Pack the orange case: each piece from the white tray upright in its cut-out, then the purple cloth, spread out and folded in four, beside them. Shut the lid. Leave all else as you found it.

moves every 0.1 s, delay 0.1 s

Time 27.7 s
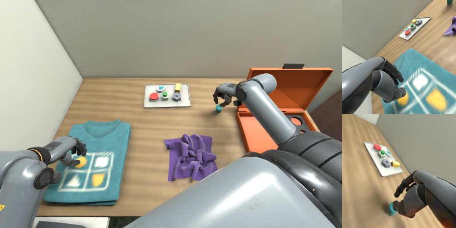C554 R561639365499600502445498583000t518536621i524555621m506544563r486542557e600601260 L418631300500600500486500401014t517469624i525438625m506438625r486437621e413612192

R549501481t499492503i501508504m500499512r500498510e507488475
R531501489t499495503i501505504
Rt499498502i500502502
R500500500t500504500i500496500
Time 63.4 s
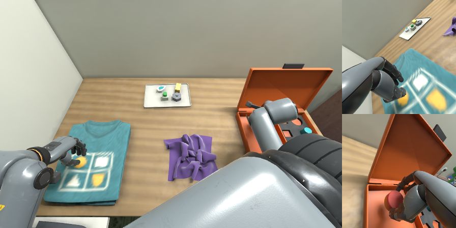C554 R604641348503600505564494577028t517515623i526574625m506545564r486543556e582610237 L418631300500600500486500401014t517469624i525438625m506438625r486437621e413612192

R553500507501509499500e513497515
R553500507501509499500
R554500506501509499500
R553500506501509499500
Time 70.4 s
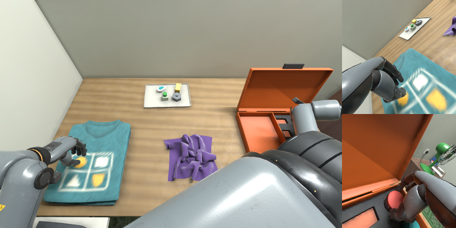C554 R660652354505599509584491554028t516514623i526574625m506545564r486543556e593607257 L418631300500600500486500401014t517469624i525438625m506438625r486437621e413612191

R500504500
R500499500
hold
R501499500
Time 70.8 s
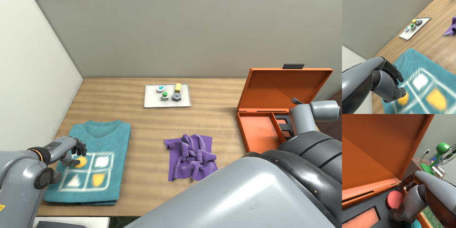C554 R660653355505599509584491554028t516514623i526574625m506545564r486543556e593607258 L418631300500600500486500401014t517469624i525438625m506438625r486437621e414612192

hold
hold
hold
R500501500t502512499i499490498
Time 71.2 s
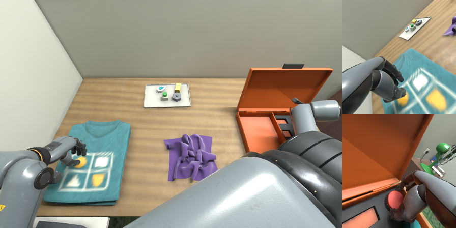C554 R660653354505599509584491554028t516514623i526574625m506545564r486543556e593607258 L418631300500600500486500401014t517469624i525438625m506438625r486437621e414612192

Rt501504500i500496500
Rt500499500i500501500
R499500499t500499500i500501500
R498499499t500498500i500502500
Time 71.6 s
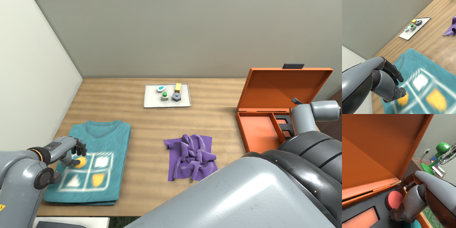C554 R659653354505599509584491554030t516513624i526575626m506545564r486543556e593607258 L418631300500600500486500401014t517469624i525438625m506438625r486437621e413612191

R498497498t500498500i500502500
R498490498t500495500i500506500m500500501r500499501
R498483499t501495500i501508500m500499505r500499505
R494479499500498500500t501497500m500498507r500497506
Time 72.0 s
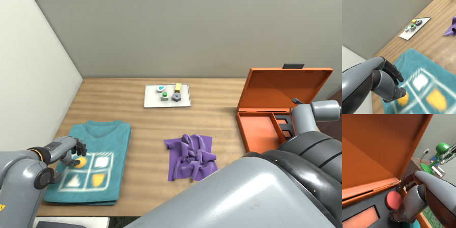C554 R659651354505599509584491554035t516511624i526579625m506545564r486543556e593607256 L418631300500600500486500401014t517469624i525438625m506438625r486437621e413612191

R486479497500495500500m500499507r500498507
R471486494499490500500m500500506r500499505
R456495492499484500500t500501500r500500504
R449499492500482500500
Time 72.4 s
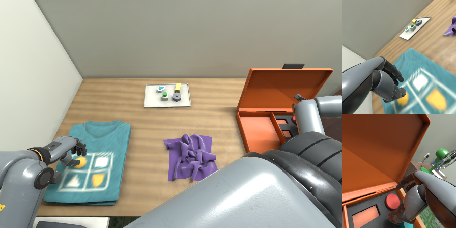C554 R652644352505599509579491560040t517508624i527585625m506543573r487540564e593606251 L418631300500600500486500401014t517469624i525438625m506438625r486437621e413612191

R447499492500481501500i500499500
R447500491499481501500e496493472
R447500491499481501500e498491474
R447500492499481501500e497491477
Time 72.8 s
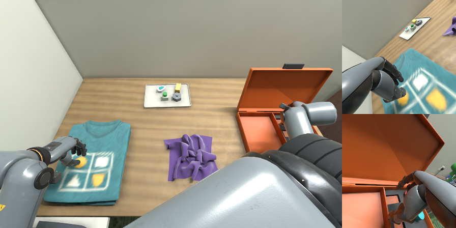C554 R629643349502600509560492580039t517509624i527584625m506543574r487540566e590605238 L418631300500600500486500401014t517469624i525438625m506438625r486437621e413612192

R448500492499481501500e498491481
R448500495499481501500e500492486
R448500499499481501500e503493492
R449500506500481500500e506495501
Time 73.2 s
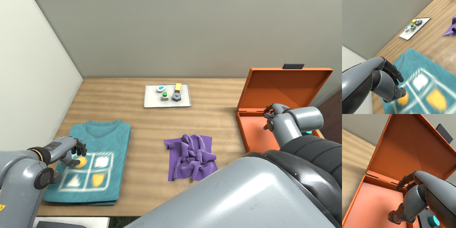C554 R606643345500600507535493594039t517509624i527584625m506543574r487540566e588602230 L418631300500600500486500401014t517469624i525438625m506438625r486437621e413612192

R450500511500481500500
R450500517499481500500
R451499522499481500500
R454499527499482501500
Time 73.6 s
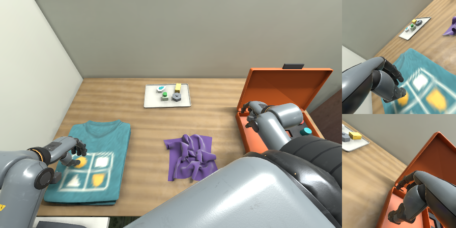C554 R584644349499600506507494600039t517509624i527584625m506543574r487540566e592601233 L418631300500600500486500401014t517469624i525438625m506438625r486437621e414612192

R456499529499482500500
R458498532500481500500
R459498534500481500500
R461498536500482500500
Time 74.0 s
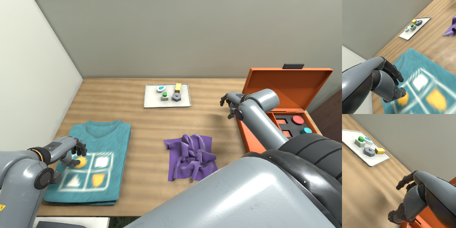C554 R567644360498600504483496598039t517509624i527584625m506543574r487540566e597603251 L418631300500600500486500401014t517469624i525438625m506438625r486437621e413612191

R462498538500482500500
R462497539501482500500
R462497539501481500500
R462497539500481499500
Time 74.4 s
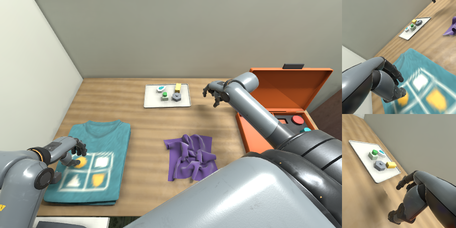C554 R548643378497600503453496588039t517509624i527584625m506543574r487540566e597602274 L418631300500600500486500401014t517469624i525438625m506438625r486437621e413612191

R462497538500482499500
R462498538500482500500
R461498538501482500500
R461498538501482500500
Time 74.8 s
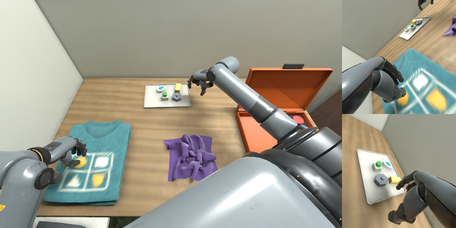C554 R532642394498600501430498572039t517509624i527584625m506543574r487540566e589599298 L418631300500600500486500401014t517469624i525438625m506438625r486437621e413612191

R462498537500482500500
R466498532500484499500
R473498525501488499500
R486499513501493500500
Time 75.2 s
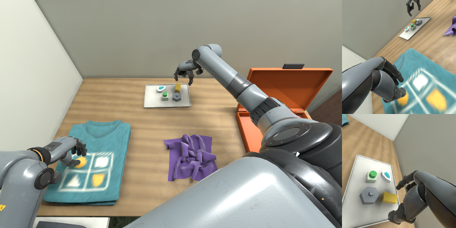C554 R516642410498600500414499551039t517509624i527584625m506543574r487540566e572593318 L418631300500600500486500401014t517469624i525438625m506438625r486437621e414612191

R496499504
hold
hold
hold
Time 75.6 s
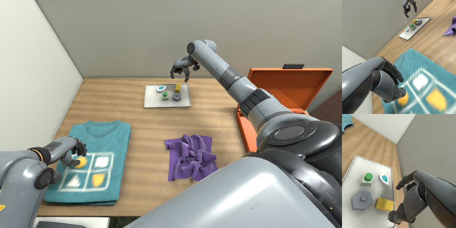C554 R513641414498600501411498545039t517509624i527584625m506543574r487540566e567591322 L418631300500600500486500401014t517469624i525438625m506438625r486437621e413612192

hold
R498513499t500503500i500496500
R497526498
R498530498t500503500
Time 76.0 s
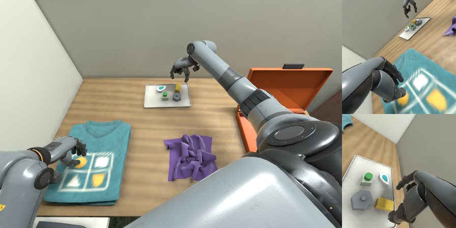C554 R513642414498600501411498545038t517509624i527584625m506543574r487540566e566592322 L418631300500600500486500401014t517469624i525438625m506438625r486437621e414612191

R499527499t500503500i500495500
R499520500t500503500
R500512500t500503500i499494500
R500505500t500504500i499493500
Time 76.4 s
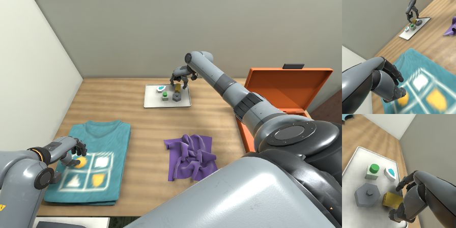C554 R512655413498600500411498545031t517513624i526577625m506543574r487540566e562594321 L418631300500600500486500401014t517469624i525438625m506438625r486437621e414612191

Rt500504500i499493500
R500500500t500504500i499493499
Rt500504500i499493499
Rt500504500i500494500
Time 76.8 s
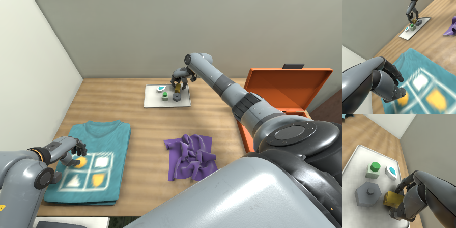C554 R512656413498600501411498545022t517517624i525569625m506543574r487540566e562594321 L418631300500600500486500401014t517469624i525438625m506438625r486437621e413612191

Rt500505500i500496500
Rt500505500i500495500
Rt500502500
Rt500504499i499495498
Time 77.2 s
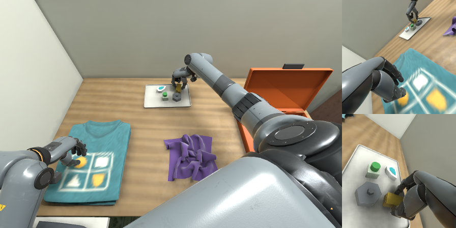C554 R512656413498600501411498546015t517522624i525563625m506543574r487540566e562594321 L418631300500600500486500401014t517469624i525438625m506438625r486437621e414612191

Rt501510498i499491497m500500497r500500497
Rt501514497i499488496
R500497500m500500497r500500497
R500486500t502514497i499487495m500500497r500500497
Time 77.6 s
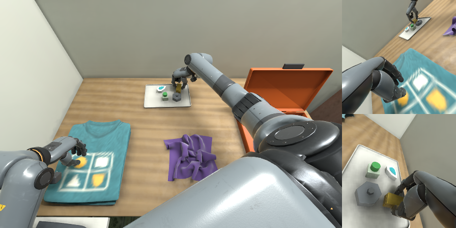C554 R512656413498600501411498546013t516523623i525561625m506544572r487540564e562594321 L418631300500600500486500401014t517469624i525438625m506438625r486437621e414612191

R502473499m500500497r500500497
R508465492500503500500m500500497r500500497
R517466482500506501500
R528478471500510502500t503514497i499487496m500500497r500501497
